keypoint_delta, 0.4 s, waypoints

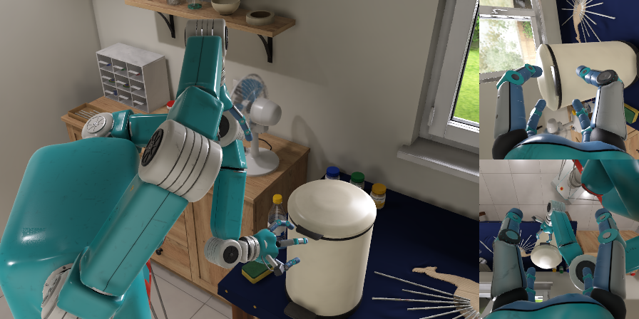R -68 532 856, 0 100 0, -15 0 99, 126, tips 0 -73 123, 72 0 123, 0 72 123, -72 0 123. L 112 903 939, 82 35 46, 13 67 -73, 70, tips 0 42 123, 41 0 123, 0 -41 123, -41 0 123. Camera 2023, -2 56 83, 100 3 0

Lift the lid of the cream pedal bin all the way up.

R500500500 L536512518500503497499497504t500500500i500500500m500500500r500500500
